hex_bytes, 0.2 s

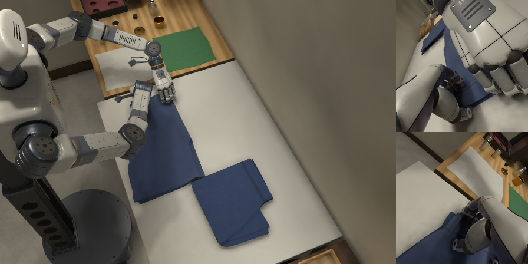R -291 1542 1182, 2 100 -5, -38 6 92, 44, tips 15 17 125, 21 77 126, 4 74 126, -12 75 122, -27 75 109. L -186 1541 1226, 4 99 -10, -38 10 92, 43, tips 15 -16 124, 21 -74 126, 4 -75 125, -12 -74 122, -28 -74 109. Base. Camera 1559, -1 83 56, 100 1 0

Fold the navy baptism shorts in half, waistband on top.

8017EA7F88207FE802A5A7FF8278018007CF8008007CE8008007CA8018007D48007FB7F180C800800800A718007DC80080083D8018008268018008298017FF836800800800800
